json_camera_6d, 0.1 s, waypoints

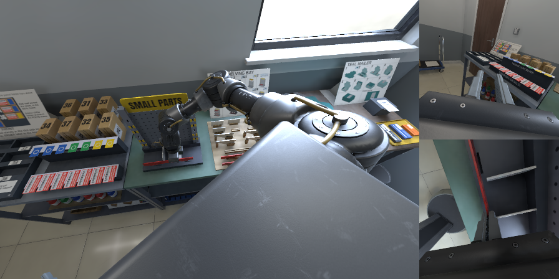R -187 108 792, -11 55 83, -15 -83 53, 3. L -502 430 433, -84 -44 30, 54 -70 47, 26. Base. Head -41 56. Camera 795, 0 -57 -82
{"right": {"position": [-0.187, 0.108, 0.792], "rotation": [-0.983, 0.064, -0.173, -0.148, -0.834, 0.532], "gripper": 0.003}, "left": {"position": [-0.502, 0.430, 0.433], "rotation": [-0.001, -0.563, -0.826, 0.538, -0.697, 0.475], "gripper": 0.026}, "base": [0.000, 0.000, 0.000], "head": [-0.714, 0.974]}

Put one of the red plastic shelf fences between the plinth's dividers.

{"right": {"position": [-0.182, 0.121, 0.807], "rotation": [-0.984, 0.062, -0.167, -0.146, -0.817, 0.558], "gripper": 0.010}, "left": {"position": [-0.503, 0.427, 0.435], "rotation": [-0.010, -0.562, -0.827, 0.540, -0.699, 0.469], "gripper": 0.026}, "base": [-0.001, 0.000, 0.000], "head": [-0.710, 0.974]}
